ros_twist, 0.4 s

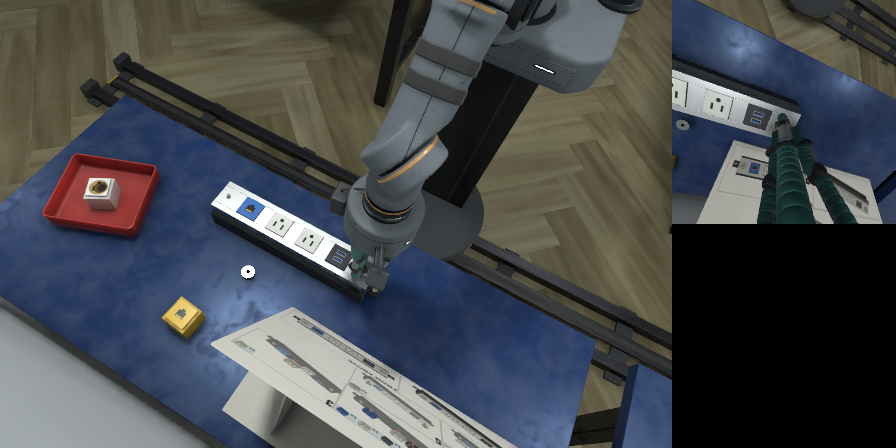R 606 -5 75, 1 0 -100, -90 43 -1, 22. Camera 916 53 751, -46 -18 -87, -49 87 8

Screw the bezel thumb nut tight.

twist: {linear: {x: 0.000, y: 0.000, z: 0.000}, angular: {x: 0.00, y: 0.00, z: -0.13}}
gripper: {position: 0.017}
